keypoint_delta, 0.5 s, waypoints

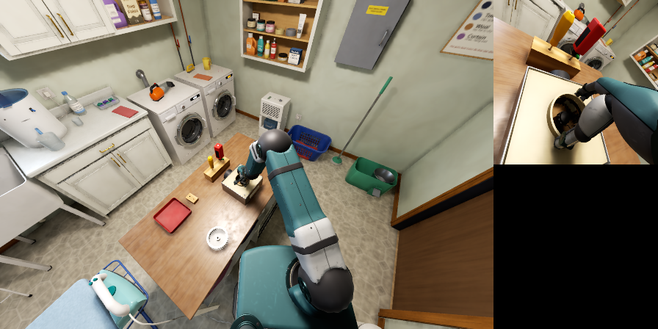R -27 852 577, 0 100 0, -33 0 94, 87, tips 15 -4 124, 24 98 125, 6 98 125. Base. Camera 955, 0 78 63, 100 0 0

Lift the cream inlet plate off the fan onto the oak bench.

R500488500496501513506501485t502539498i498479501m500481499 B500500500
